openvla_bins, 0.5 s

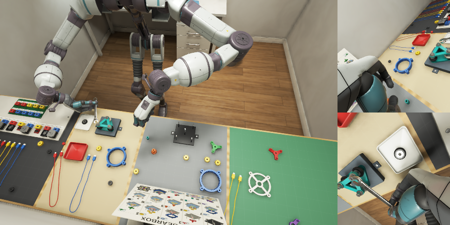R -461 -54 1091, 97 -15 17, -8 47 88, 0, tips 22 48 153, 30 67 154, 6 67 154. L -121 42 931, 3 51 86, 62 -69 38, 10, tips 24 -37 133, 26 -80 135, 9 -54 93. Base. Camera 984, -4 -52 -85

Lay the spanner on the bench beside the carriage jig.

138 115 132 122 153 164 0 128 127 129 128 128 129 128 128 129 128 128 128 128 128 128 23 128 128 128 128 128 128 128 128 128 128 128 128
